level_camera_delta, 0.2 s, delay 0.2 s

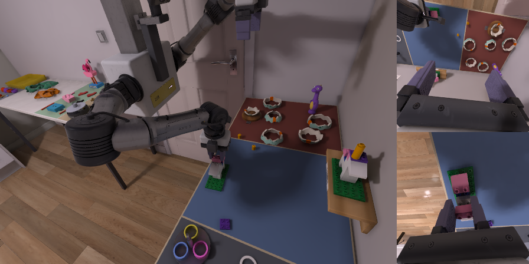R -3 499 487, 0 100 0, 94 0 -35, 30. L 136 134 638, 0 100 0, 48 0 88, 94. Base. Camera 601, -9 62 78, 99 15 0

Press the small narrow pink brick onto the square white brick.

R500512500500500500470 B500500500
